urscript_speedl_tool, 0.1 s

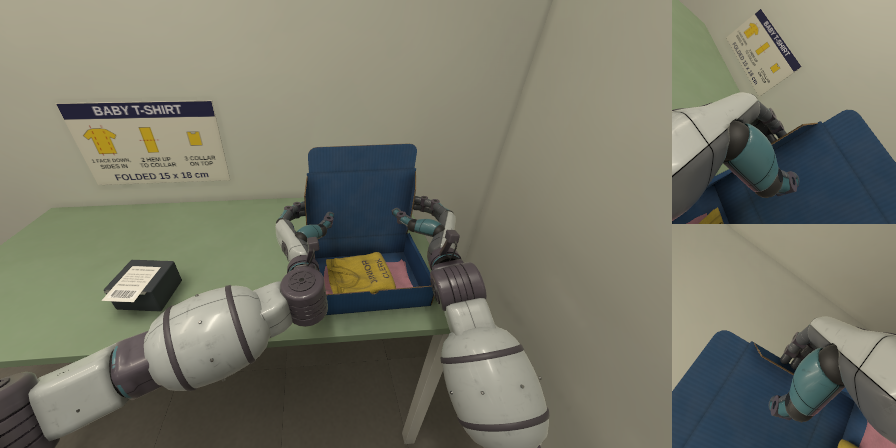R 185 397 637, -63 -1 78, 78 0 63, 58, tips 22 23 153, 30 101 154, 7 103 154. L -51 399 618, 49 0 87, 87 1 -49, 58, tips 22 -23 153, 29 -101 154, 6 -101 155. Base. Head -5 35. Camera 1381, 0 57 82, 100 0 0

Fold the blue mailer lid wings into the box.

speedl(in_tool([0.002, -0.021, 0.017, 0.26, 0.01, 0.01]), a=5) # right
rq_move(147) # right
set_thumb([0.000, 0.000, 0.000]) # right
set_index([0.000, -0.017, -0.005]) # right
set_middle([-0.002, -0.014, 0.002]) # right
speedl(in_tool([0.002, 0.018, 0.021, -0.22, 0.00, 0.00]), a=5) # left
rq_move(170) # left
set_thumb([0.000, 0.000, 0.000]) # left
set_index([-0.001, 0.025, 0.002]) # left
set_middle([-0.003, 0.025, 0.004]) # left
set_base([0.000, 0.000, 0.00])
set_head([0.00, 0.00])
